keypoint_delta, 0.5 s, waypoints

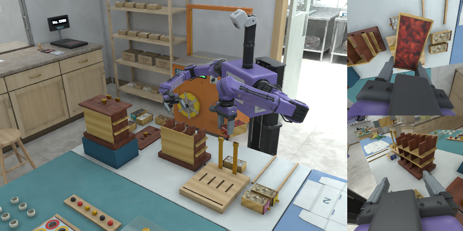R -8 838 1780, 33 29 -90, -94 0 -35, 94. L 216 722 1307, 1 100 0, 49 -1 -87, 56. Base. Camera 1009, -1 44 90, 100 3 0

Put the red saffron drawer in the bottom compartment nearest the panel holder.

R500500500505500502496500499 L502512606454500502548500500 B500500500
